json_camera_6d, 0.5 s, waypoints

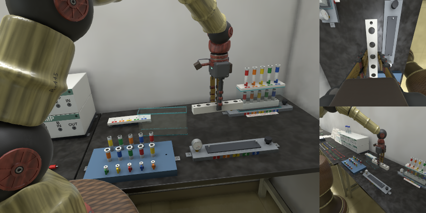R 234 -12 875, 8 90 43, 9 43 -90, 30. Base. Camera 1352, -9 -90 -43
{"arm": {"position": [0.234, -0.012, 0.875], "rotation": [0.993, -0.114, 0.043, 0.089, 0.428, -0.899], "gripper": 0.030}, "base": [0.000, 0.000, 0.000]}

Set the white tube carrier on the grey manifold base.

{"arm": {"position": [0.274, 0.061, 0.811], "rotation": [0.994, -0.106, 0.017, 0.062, 0.428, -0.902], "gripper": 0.018}, "base": [0.000, 0.000, 0.000]}
